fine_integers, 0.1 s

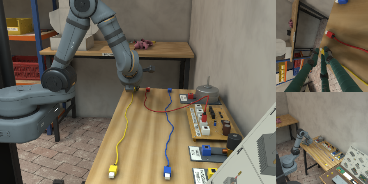R 455 299 20, -1 81 -59, 87 -29 -40, 21. Base. Camera 567 -848 406, -7 94 -34, 100 8 1
45500,29868,1982,-19550,-11377,-5716,2098,0,0,0

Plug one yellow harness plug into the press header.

45624,29577,3082,-19552,-11732,-5743,1207,0,3,1
